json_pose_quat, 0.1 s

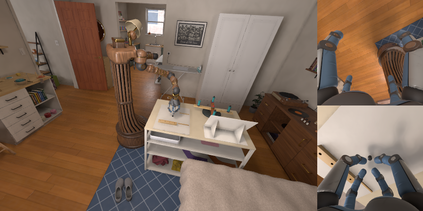R 335 -624 884, 0 0 -100, 89 -46 0, 27, tips 0 -27 178, 31 0 179, 0 19 173, -31 0 179. L 250 665 1078, 0 0 -100, 95 -31 0, 195, tips 0 110 179, 110 0 179, 0 -110 179, -110 0 179. Base. Camera -456 -1722 1790, 40 75 -53, 90 -44 6
{"right": {"position": [0.335, -0.624, 0.884], "rotation": [0.001, -0.854, -0.520, -0.001], "gripper": 0.027, "thumb": [0.000, -0.027, 0.178], "index": [0.031, 0.000, 0.179], "middle": [0.000, 0.019, 0.173], "ring": [-0.031, 0.000, 0.179]}, "left": {"position": [0.250, 0.665, 1.078], "rotation": [0.000, 0.809, 0.588, 0.000], "gripper": 0.195, "thumb": [0.000, 0.110, 0.179], "index": [0.110, 0.000, 0.179], "middle": [0.000, -0.110, 0.179], "ring": [-0.110, 0.000, 0.179]}, "base": [0.000, 0.000, 0.000]}

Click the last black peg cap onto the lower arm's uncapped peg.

{"right": {"gripper": 0.067, "thumb": [0.000, -0.046, 0.179], "index": [0.049, 0.000, 0.179], "middle": [0.000, 0.042, 0.178], "ring": [-0.049, 0.000, 0.179]}}
